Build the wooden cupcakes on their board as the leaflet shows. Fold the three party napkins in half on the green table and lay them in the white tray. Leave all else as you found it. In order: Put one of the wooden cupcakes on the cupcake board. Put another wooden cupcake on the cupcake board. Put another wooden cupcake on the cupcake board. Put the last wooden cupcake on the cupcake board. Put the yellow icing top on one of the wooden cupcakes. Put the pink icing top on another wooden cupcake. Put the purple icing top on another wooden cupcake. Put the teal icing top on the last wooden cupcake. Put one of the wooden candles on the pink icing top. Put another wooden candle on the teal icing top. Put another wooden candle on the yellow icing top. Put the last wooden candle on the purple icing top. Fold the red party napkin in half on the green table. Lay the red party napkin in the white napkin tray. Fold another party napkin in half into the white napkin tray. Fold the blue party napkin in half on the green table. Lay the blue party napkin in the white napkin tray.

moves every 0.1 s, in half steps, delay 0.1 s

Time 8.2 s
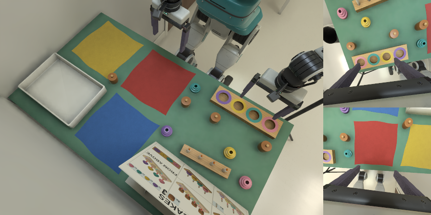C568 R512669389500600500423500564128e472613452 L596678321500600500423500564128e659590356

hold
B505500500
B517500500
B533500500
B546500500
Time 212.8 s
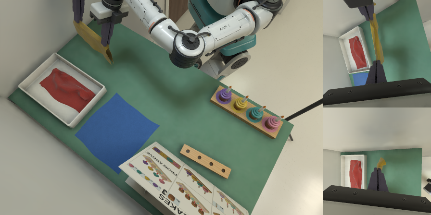C568 R417664412465592484564536568002e466611493 L448664383465592484565536567002e521618340

R499494498
R500498500 L500500500
hold
hold
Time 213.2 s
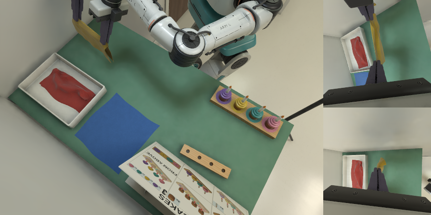C568 R417662412465592483564537567002e466610493 L448662382465592483564537567002e521617340

hold
hold
B503500507
B508500522
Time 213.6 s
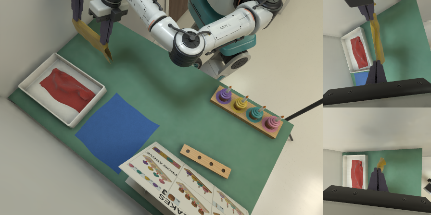C568 R417662412465592483564537567002e466610493 L448663382465592483564537567002e521617340

R500502497 B514501539
R499502496 L499502496 B519501552
B522501559
R500500497 L500500497 B521501559
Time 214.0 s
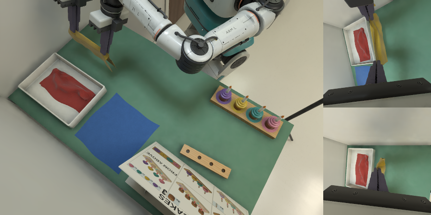C568 R416662397466592480558537572002e456610479 L449663370466592480559537572002e528617333

B518501551
B513500536
R500498503 L501498504 B506500518
R499500506 L499498506
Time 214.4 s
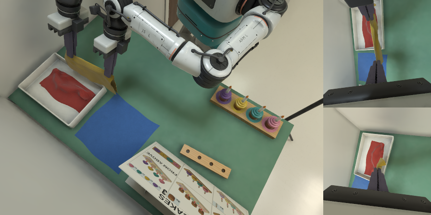C568 R419662365470592475545536582002e445610456 L456663344470592475545537581002e538617323

R499498506 L498498504
hold
hold
hold
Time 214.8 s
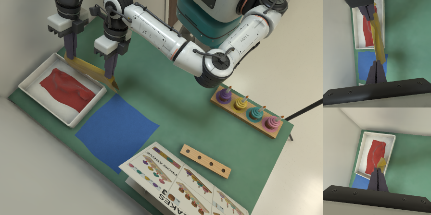C568 R419662365470592475544537582002e445610456 L456662344471592474545537582002e538617323

hold
hold
hold
R494500499498500501500 L494500499498500501500
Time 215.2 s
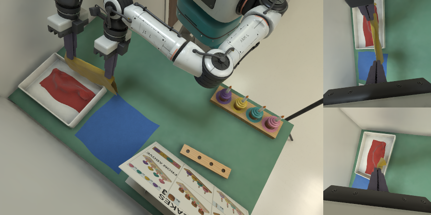C568 R419662365471592475544537582002e445610456 L456663344471592474544537582002e538617323

R489500499497502502500 L489498499497500502500
R479502499495502504500 L479498496495502504500
R470500498492502503500 L469498493494502502500
R459498496491504505500 L457498490492504503500
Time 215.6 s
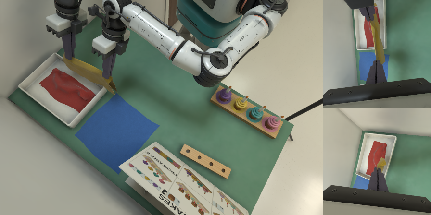C568 R416662364469591473544539581002e444611457 L454662344469591473544539581002e537617324

R449498494489504506500 L446498489489506506500
R441498493489506506500 L438498485489506509500
R437498494488506507500 L434498483487504510500
R437500491487506510500 L432498482486506508500
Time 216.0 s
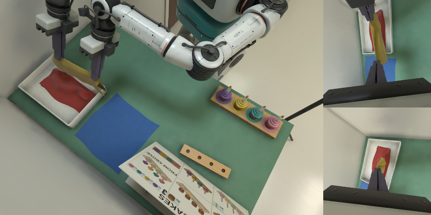C568 R406662363465588467545547576002e444613458 L442662341465588468546546576002e532616330

R436500486487506510500 L431498480486506508500
R438500482487504510500 L433500476487506510500
R438500480486504508500 L433502473486506511500
R441502473485504510500 L437504468486504511500
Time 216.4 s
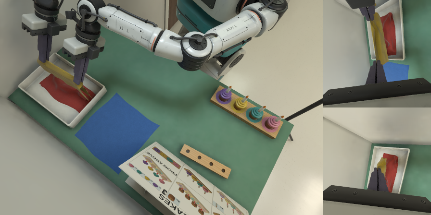C568 R392662360458582461545556569002e444615457 L428662337458582461546556569002e526617338

R444506467486504511500 L440506463486504511500
R451514467487504510500 L448512462487504510500
R458518469489504509500 L456520466489502509500
R470524478492502506500 L468524475492502506500
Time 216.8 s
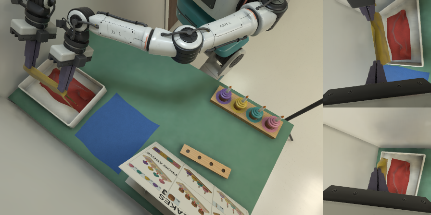C568 R381663355452575455543565563002e445619452 L416663330452576455544565563002e521619345

R481524485 L479526483495502504500
R490520490497500502500 L490522490
R496512495 L495514494
L499508498
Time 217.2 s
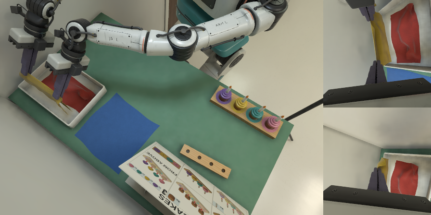C568 R375669350449571452542569559002e447623448 L410668325449572452542569559002e519623349

hold
hold
hold
hold
R500504500502502499500 L500502500498500501500
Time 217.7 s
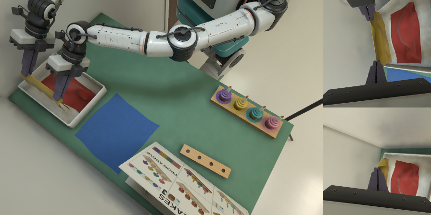C568 R375669350449571452541570559002e447623448 L409669325449571452542569559002e519623349

R500508500 L500504500
R502512499 L502510499e502498493
R502516499 L502516499
R503522500 L503522500
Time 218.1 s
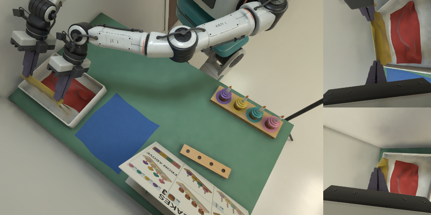C568 R375671350449572452542569559002e447624447 L410671325448571452542570558002e519624349

R505528503502500499500 L505528503502500499500
R507530509503500498500 L509530508504500499500
R511532514503500498500 L511534514506500498500
R515534519505500496500 L515532519506500495500
